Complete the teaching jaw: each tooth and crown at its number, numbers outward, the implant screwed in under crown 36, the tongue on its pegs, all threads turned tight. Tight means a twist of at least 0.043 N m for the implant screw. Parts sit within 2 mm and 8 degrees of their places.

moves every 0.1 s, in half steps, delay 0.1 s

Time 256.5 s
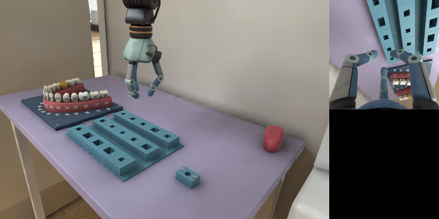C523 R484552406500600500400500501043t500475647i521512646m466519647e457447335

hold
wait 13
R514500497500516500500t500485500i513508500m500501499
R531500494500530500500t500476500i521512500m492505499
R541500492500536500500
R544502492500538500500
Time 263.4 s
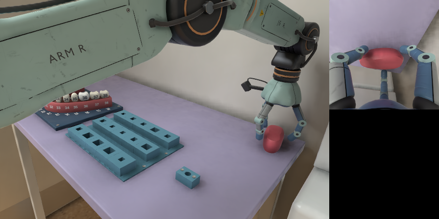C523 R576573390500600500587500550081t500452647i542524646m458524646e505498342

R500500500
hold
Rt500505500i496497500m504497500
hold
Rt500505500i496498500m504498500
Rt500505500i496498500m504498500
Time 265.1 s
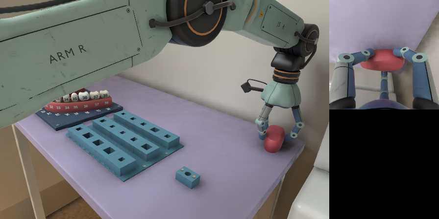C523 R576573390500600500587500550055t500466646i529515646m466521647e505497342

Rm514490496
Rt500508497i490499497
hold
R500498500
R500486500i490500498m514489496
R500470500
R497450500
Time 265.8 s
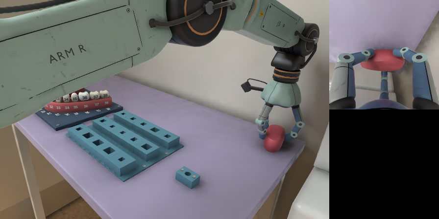C523 R576571390500600500587500550055t500466646i529515645m465520647e505496342

R493438502500502500500
R480430509i490500498
R464428515500504500500
R441444524
R423462531500504500500
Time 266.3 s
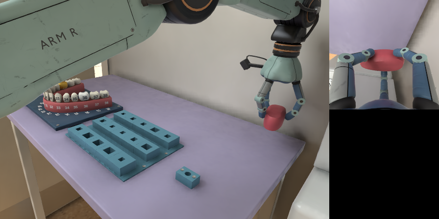C523 R571554392501600500588499548055t500467646i528516646m465520647e498484342

R409482534
R402494539499504501500i491501497m515489495
R399500539499504501500
R400502540500504500500
R402502539500504500500
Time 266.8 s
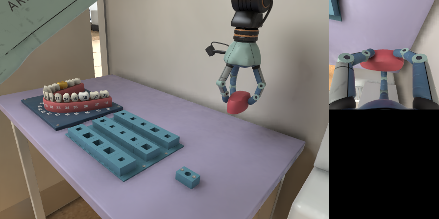C523 R545551402501600500589499545055t500467646i527517645m464520647e483467343

R402500539
R400500540501504501500
R399500539i493500499m517490495
R400502537500504503500
R402502539499504501500
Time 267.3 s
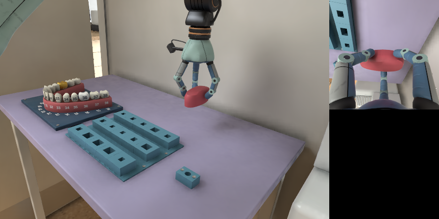C523 R518551412501600500591499542055t500467645i527517645m464520647e470460345

R403502540500504500500
R403500537
R400500537500504503500
R402502539500504503500
R402504539500504500500
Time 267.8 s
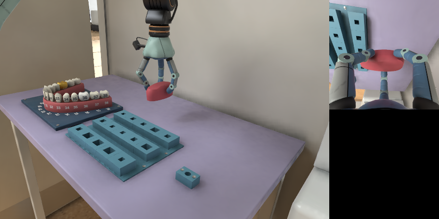C523 R491552423501600500592499538055t500467645i528517646m464521647e460458349

R402502539500504500500
R400502540t499506498i492501498
R400502540501504501500
R402502539501504501500
R402500539501504501500
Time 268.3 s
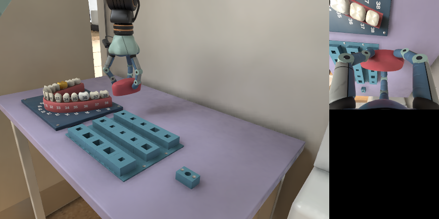C523 R464553433501600500594499535055t500467645i527518645m464521647e450459354

R402502539
R402502539500504500500
R402502539
R407502536501504501500
R419502533501504501500
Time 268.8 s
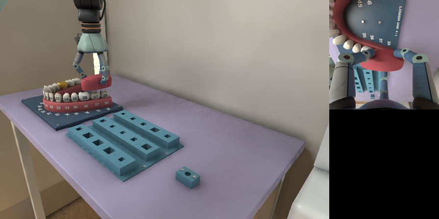C523 R437553444501600500595499532055t500467645i527518645m464521647e439465362

R433500527
R447500521500504503500
R462500513
R479500507500502500500
hold
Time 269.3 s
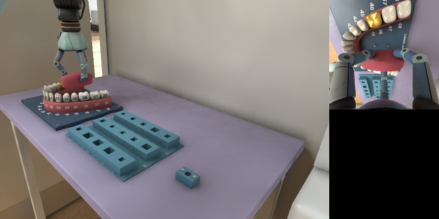C523 R422553450500600500596500528055t500467645i527518645m464521647e432470366

hold
hold
hold
R500510500
R499522501500498500500
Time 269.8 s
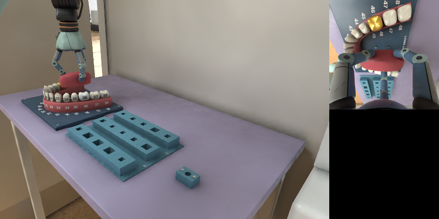C523 R422554450501600500596499528055t500467645i527518645m464521647e432470367

R499528501500496500500
R499526501
R499526501500498500500
R499528501500496500500
R500528500
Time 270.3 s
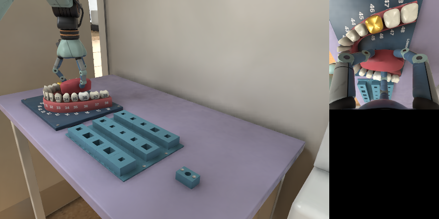C523 R421561450501600500595499531055t500467645i527518645m464521647e432473369

R500526500
R500526500t499506499i493500499m517490495
R501524499
R500520500
R500514500
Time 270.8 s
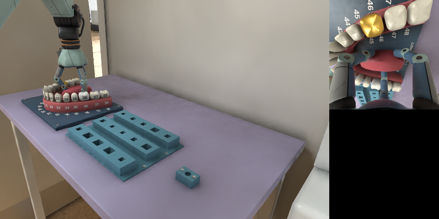C523 R421568450501600500595499532055t500467646i528517646m464520646e432475370

R500510500
hold
hold
R500500500t499505499i494500499m513493497
Rt500502499i498500499m504497499
Rt500499500i501501500m499500500
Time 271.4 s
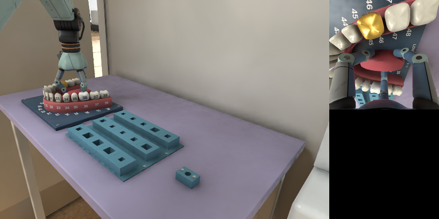C523 R421570450501600500595499532056t500466646i528517646m464521647e432476370

Rt500497500i503502500m497501500
Rt500495500i505503500m496502500
Rt500484500i515509500m489507500
Rt500484500i513507500m491506500
Rt500490501m496502500
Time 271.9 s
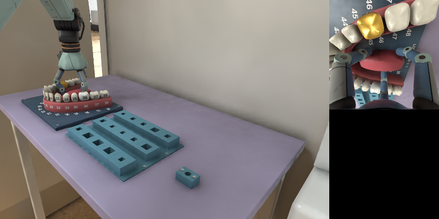C523 R421570450501600500595499532081t500453646i540523646m455526647e432476370

Rm502499500
Ri501501501
hold
hold
R500498500
R500488500
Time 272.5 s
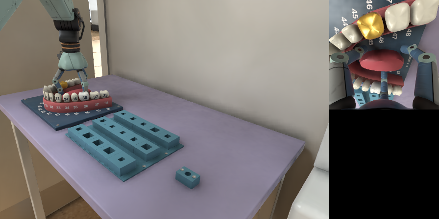C523 R421570450501600500595499532085t500450647i543525647m457525647e432476370

R500474500
R500456500
R500442500
R497426497
R489418492
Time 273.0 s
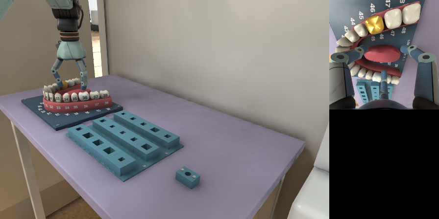C523 R421556450501600500595499532084t500450647i543525647m457525647e432471367

R469430481
R450450471
R444468469
R449482470
R460490475
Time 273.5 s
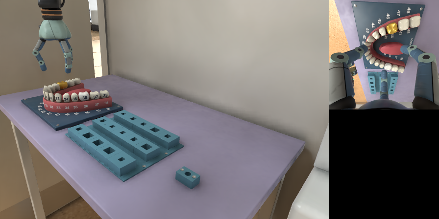C523 R409544443501600501595499532084t500450647i543525647m457525647e428463360

R471494484
R484498490
hold
hold
hold
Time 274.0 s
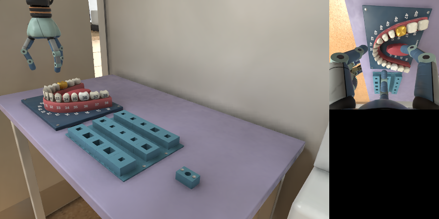C523 R405543440501600500595499532084t500450647i543525647m457525647e426461359

hold
hold
hold
hold
hold
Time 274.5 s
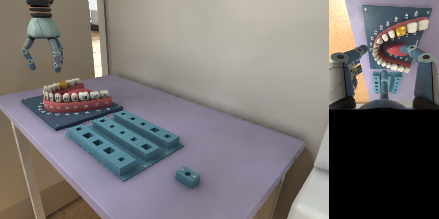C523 R405543440501600500595499532084t500450647i543525647m457525647e426461359

hold
hold
hold
hold
hold
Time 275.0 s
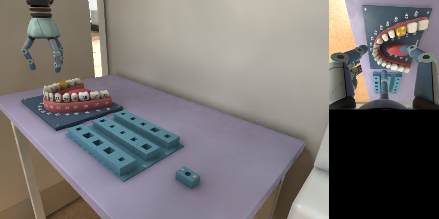C523 R405543440501600500595499532084t500450647i543525647m457525647e427461359

done
